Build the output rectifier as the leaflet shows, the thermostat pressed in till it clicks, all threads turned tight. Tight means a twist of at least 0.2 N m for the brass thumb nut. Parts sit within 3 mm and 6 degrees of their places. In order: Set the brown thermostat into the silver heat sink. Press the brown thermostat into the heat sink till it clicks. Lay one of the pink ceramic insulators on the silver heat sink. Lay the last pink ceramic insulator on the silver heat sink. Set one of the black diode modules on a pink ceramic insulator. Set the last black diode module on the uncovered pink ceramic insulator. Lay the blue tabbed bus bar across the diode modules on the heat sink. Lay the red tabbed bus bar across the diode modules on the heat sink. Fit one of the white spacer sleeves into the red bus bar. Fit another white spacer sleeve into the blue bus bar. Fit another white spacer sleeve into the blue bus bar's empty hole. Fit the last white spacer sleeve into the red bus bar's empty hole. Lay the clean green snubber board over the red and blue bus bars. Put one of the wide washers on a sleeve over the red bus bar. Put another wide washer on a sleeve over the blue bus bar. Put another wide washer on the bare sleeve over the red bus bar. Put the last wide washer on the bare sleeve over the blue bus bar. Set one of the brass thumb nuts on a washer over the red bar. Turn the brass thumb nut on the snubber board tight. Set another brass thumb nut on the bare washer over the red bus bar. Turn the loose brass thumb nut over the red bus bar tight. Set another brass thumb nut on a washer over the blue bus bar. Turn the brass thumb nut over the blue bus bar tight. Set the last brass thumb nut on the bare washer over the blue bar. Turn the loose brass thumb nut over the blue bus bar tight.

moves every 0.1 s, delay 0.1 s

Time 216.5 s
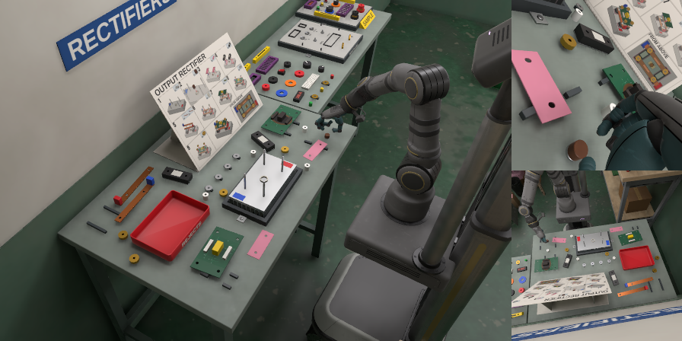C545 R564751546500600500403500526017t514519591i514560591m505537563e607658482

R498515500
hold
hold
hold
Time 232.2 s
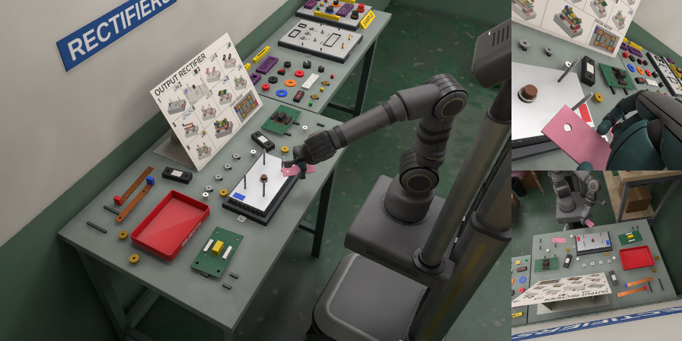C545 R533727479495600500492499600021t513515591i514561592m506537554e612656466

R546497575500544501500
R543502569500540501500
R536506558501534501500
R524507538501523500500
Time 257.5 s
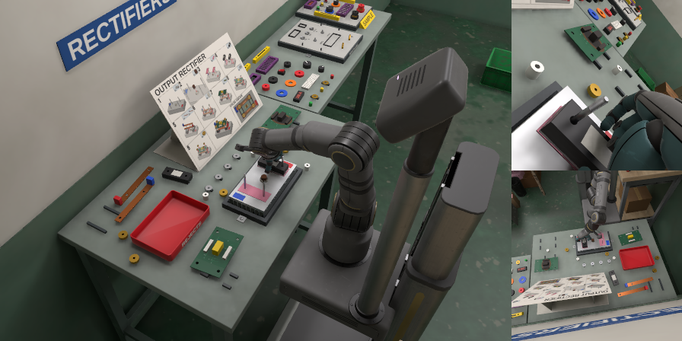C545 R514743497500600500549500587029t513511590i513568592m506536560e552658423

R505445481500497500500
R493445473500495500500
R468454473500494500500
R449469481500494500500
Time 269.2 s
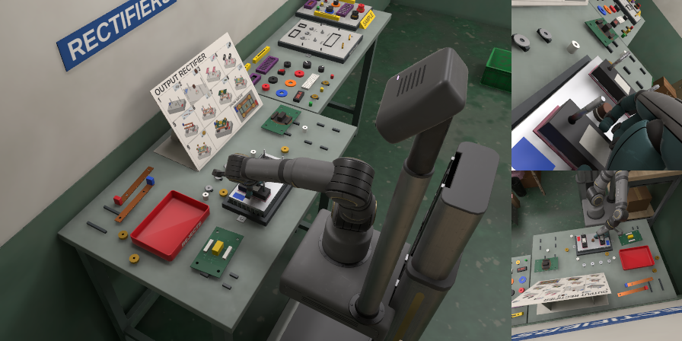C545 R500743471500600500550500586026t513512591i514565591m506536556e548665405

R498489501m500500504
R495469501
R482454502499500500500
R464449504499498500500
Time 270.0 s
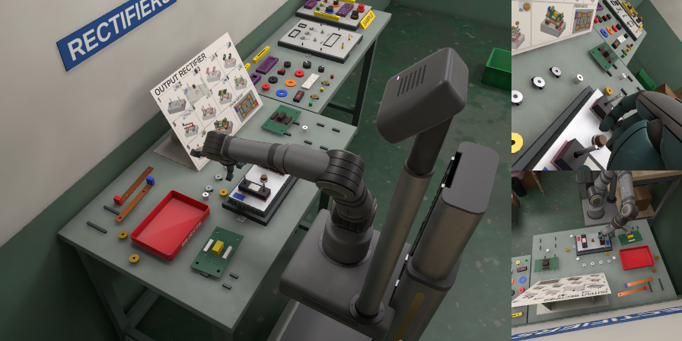C545 R483725472500600498546502589027t513512591i513566591m506536562e541665410

R420514509497474501500
R421521509497468502500
R422526509497463502500
R424530509498458501500
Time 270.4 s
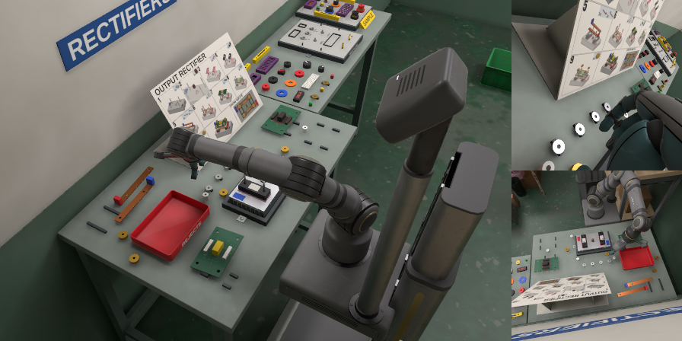C545 R456727475501600495521505598027t513512591i513566591m506536562e523674415

R426534509498453501500e466531524
R428539508498449501500e467536525
R437542507498450501500e470537525
R450544506498457501500e476535523
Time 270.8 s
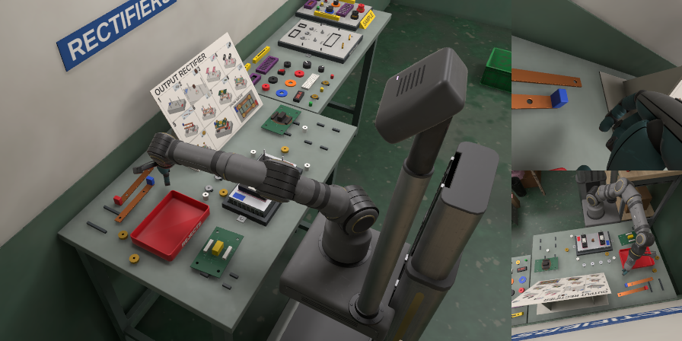C545 R431738478504600493469508595027t513512591i513566591m506536562e511684424

R468536505499469501500e484526517
R483522503
hold
hold
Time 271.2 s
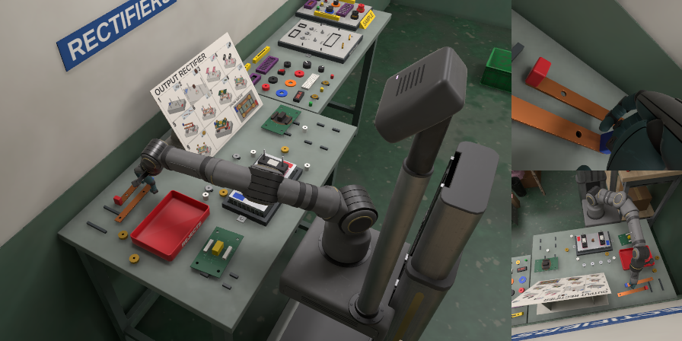C545 R417750480507600494434510574027t513512591i513566591m506536562e504694430

hold
hold
R498502506502489505500t500505500i500495501e503494497
R495503511504479511500t500503500i500498500e506488498
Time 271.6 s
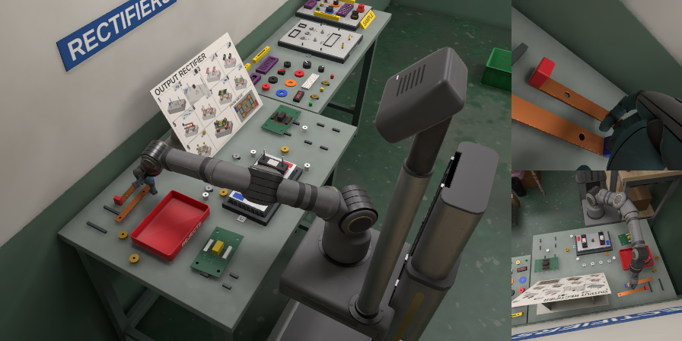C545 R417751480506600494433509574027t513512591i513566591m506536562e504695431

R494504516506471515500e508484504
R494504518506471516500t500499500i500499500e508484513
R496509515505479512500t500502499i501495499m500500499e504492513
R498513510503488507500t500503500i500498500m499500500e500500509
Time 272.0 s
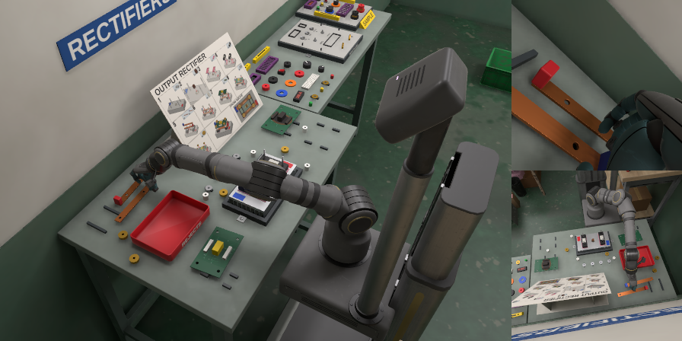C545 R414752484493600499415495552023t513515591i513564591m506536562e506690432

R500516504t500502499i500498499e497506502
R500513502501498501500t500501500i500501500e497506499
Ri500498500
R500503500i500501501
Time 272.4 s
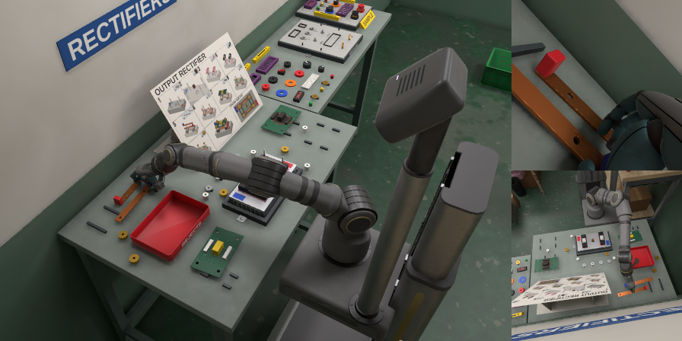C545 R414757486487599501410488542019t513517590i514561591m505536562e505691434

hold
hold
Rt501504501i501495500
hold
hold
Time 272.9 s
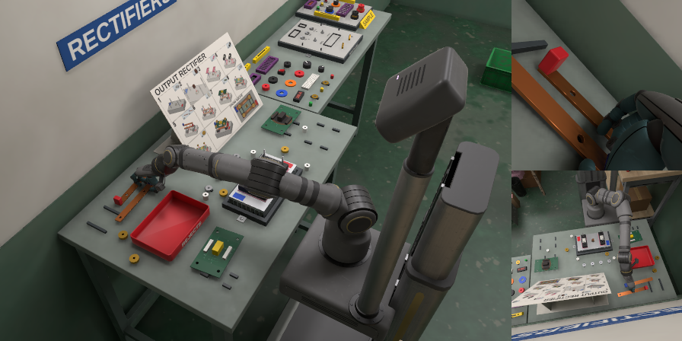C545 R414758486487599501410488542017t513518590i514559592m505536562e505691433

Rt500503500i500495500
Rt500503500i500495500
Ri500495500
Rt501503500i501495500
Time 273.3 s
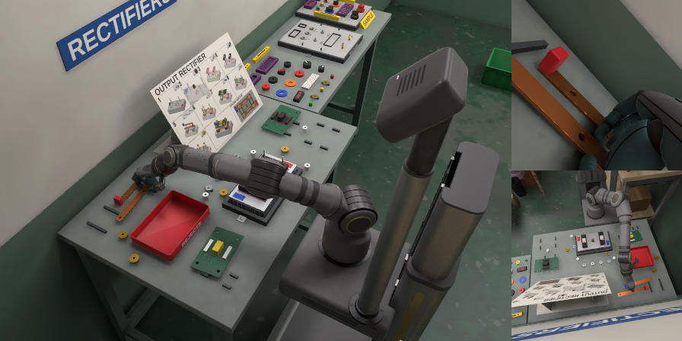C545 R414758486487599501410488542011t514522590i515554592m505536562e505691433

Ri500499500
Rt500501500i500498499
Rt500502499i500497498m501501498
Rm501500498
Rt501503499i501495498m500500497
Rm500500497
Rt500504499i501494498
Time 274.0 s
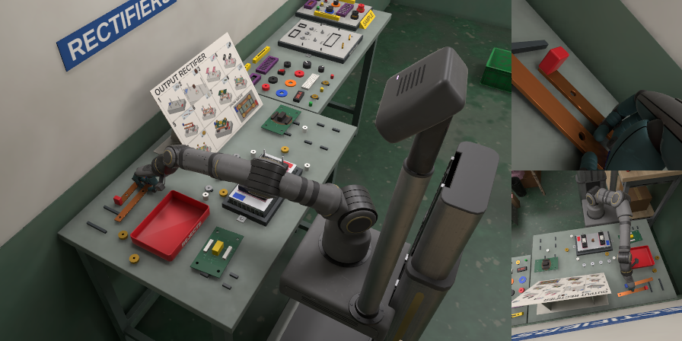C545 R414758486487599501410488542008t514524590i515552592m506536560e505691433

Rt500504498m500500497
Rt500505498i501493497
R501498501
R501495501m500500498
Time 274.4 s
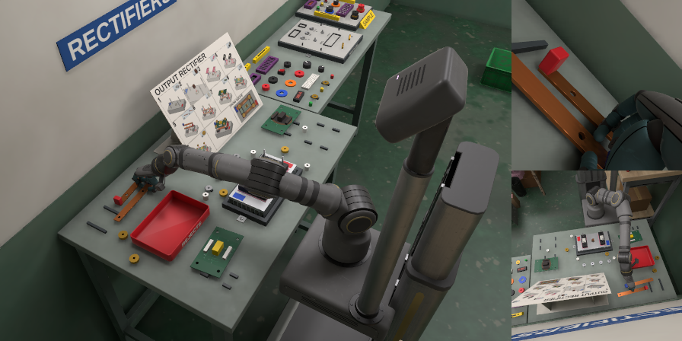C545 R414758486487599501410488542007t514524590i515552592m505536556e505691433

R500490501e500501495
R500485501e500501494
R500478500m500501498e500501492
R500469500e502498491
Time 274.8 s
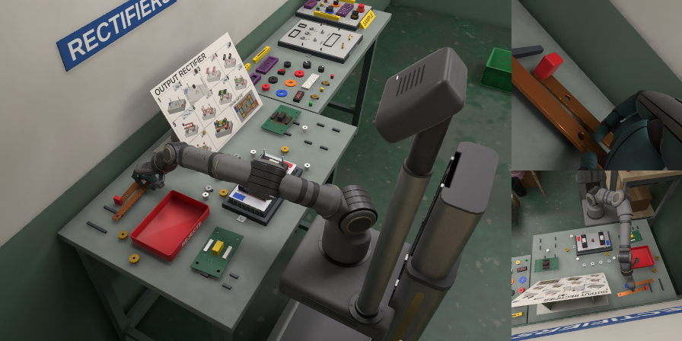C545 R414755486487599501410488542007t515524590i515552592m505537555e505691432

R500469500e502497493
R500478500
hold
R501497501
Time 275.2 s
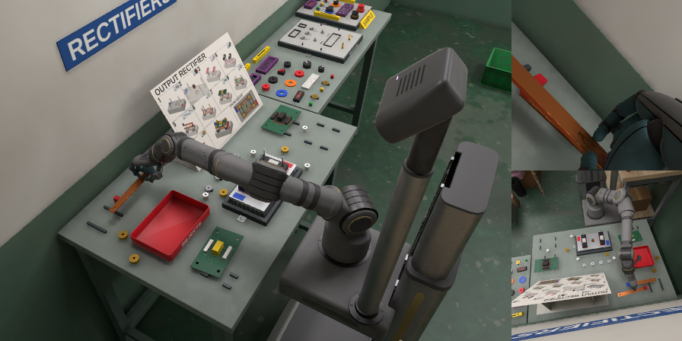C545 R414746486487599501410488542008t515525590i515552592m505538553e506691430

hold
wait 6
B500501500
B500502500
B499504500
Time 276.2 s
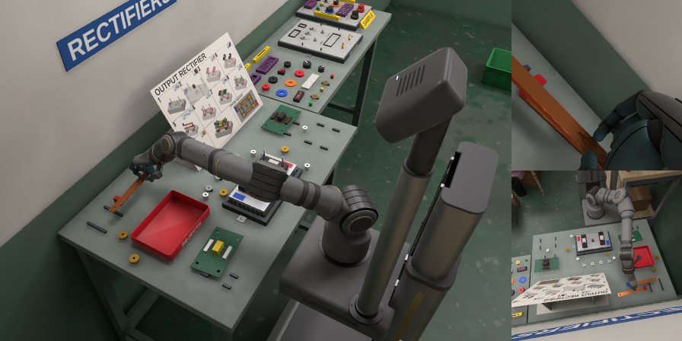C545 R414746486487599501410488542008t515525590i515552592m505538553e506691430

B499505500
R501498500 B499507500
B499507500
B499508500
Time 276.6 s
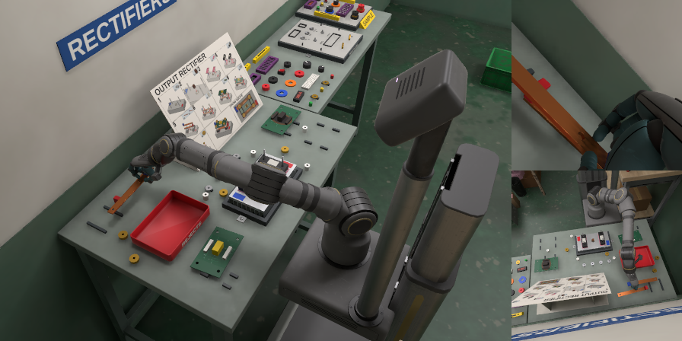C545 R413746484487599501410488542008t515525590i515552592m505538553e505691428

B499509500
B499510500
B498510500
B498511500
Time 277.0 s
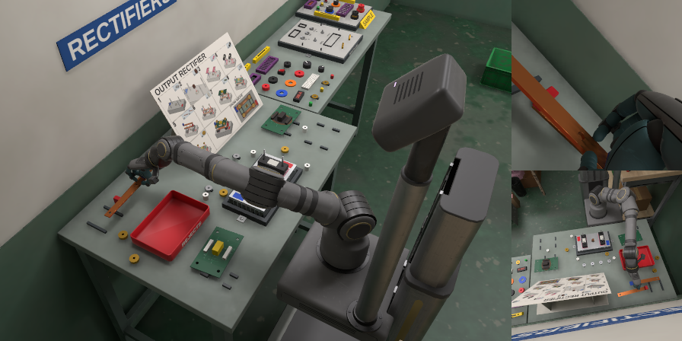C545 R412745481487599501410488542008t515525590i515552592m505538553e504690424

B498511500
B499511500
B499511500
B498510500
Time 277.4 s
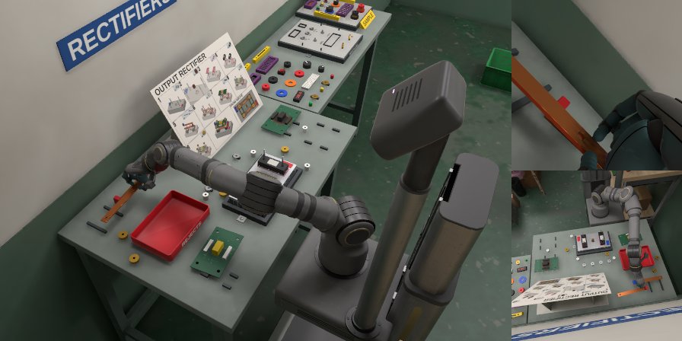C545 R410745476487599501410488542008t515525590i515552592m505538553e502690420

B498510500
B499509500
B499509500
B499508500
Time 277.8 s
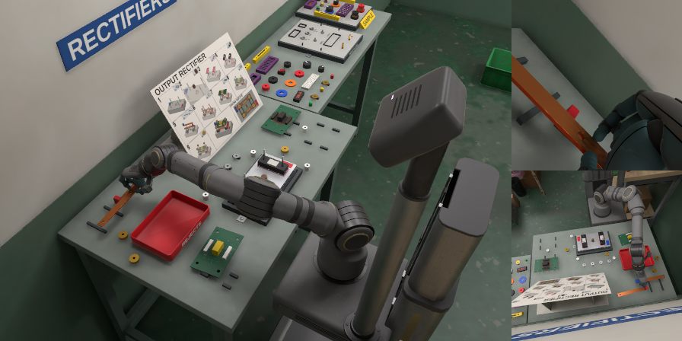C545 R408745472487599501410488542008t515525590i515552592m505538553e501690416

B499507500
B499505500
B499504500
B500503500
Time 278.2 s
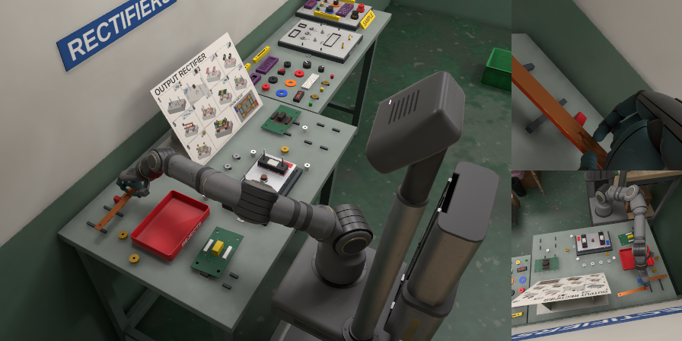C545 R407745470487599501410488542008t515525590i515552592m505538553e499690414

Rt499504498i502492496
hold
hold
hold
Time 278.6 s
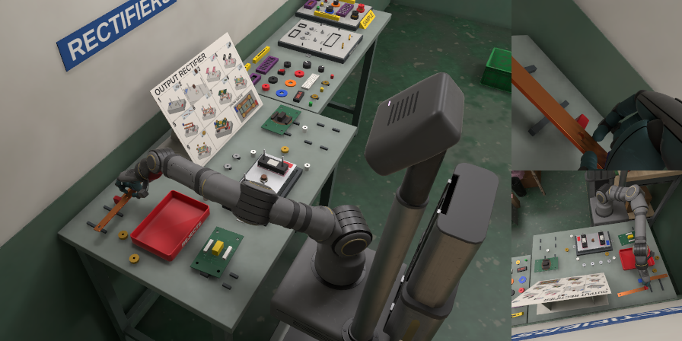C545 R407745469487599501410488542008t514524590i515551592m505538553e499690413

hold
hold
hold
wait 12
R510489497499491500500
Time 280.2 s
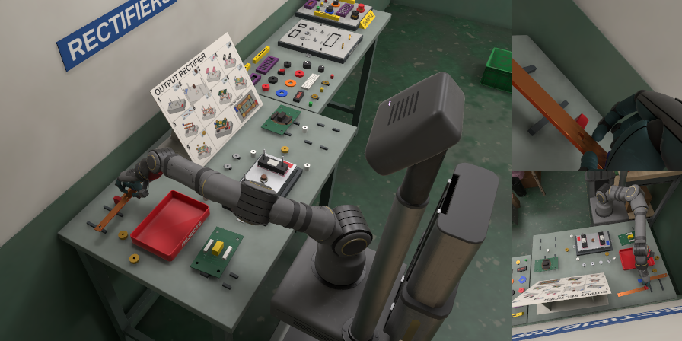C545 R407745469487599501410488542008t514525590i516551592m505538553e499690413

R520480494499481500500e513478504
R531473491498471499500e516475505
R535475490498466499500e515478507
R538478488497463498500e512484509
